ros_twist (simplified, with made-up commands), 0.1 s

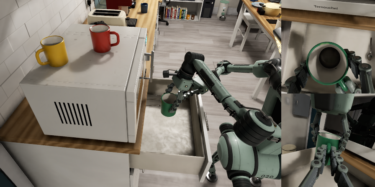R 564 -21 976, 74 67 -2, 67 -74 0, 10. L 619 27 967, 32 12 -94, 34 -94 0, 75. Camera 684 713 1631, 7 -74 -67, -99 -11 1

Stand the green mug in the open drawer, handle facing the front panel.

right_twist: {linear: {x: 0.000, y: 0.000, z: 0.000}, angular: {x: 0.00, y: 0.00, z: 0.00}}
right_gripper: {position: 0.044}
left_twist: {linear: {x: 0.000, y: 0.000, z: 0.000}, angular: {x: 0.00, y: 0.00, z: 0.00}}
left_gripper: {position: 0.064}
